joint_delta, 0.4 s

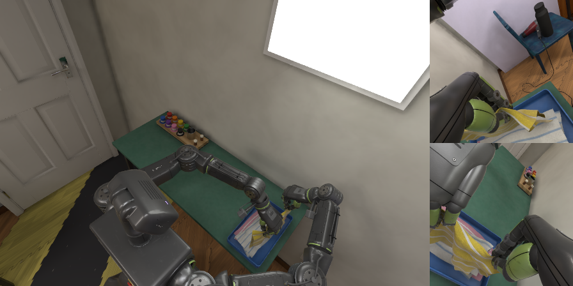R joints 89 45 -75 63 119 -89 -69, 546 -257 176, 1 2 -100, 0 100 2, 0, tips 15 35 123, 21 46 124, 5 45 124, -13 47 122, -28 49 109. L joints 96 -10 -88 71 100 -55 -9, 399 -253 156, 0 0 -100, -2 100 0, 0, tips 14 -39 125, 25 -48 125, 4 -50 126, -13 -47 122, -27 -49 109. Torso joints 331. Base. Camera -64 -327 1076, 54 43 -72, 66 -75 5

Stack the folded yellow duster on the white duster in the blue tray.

R496511491481505494468500t503519493i499489495m500495497r500500500l501500500 L491467487461500514490500t503476491i494512495m501506497r500499500l500500500 B500500500
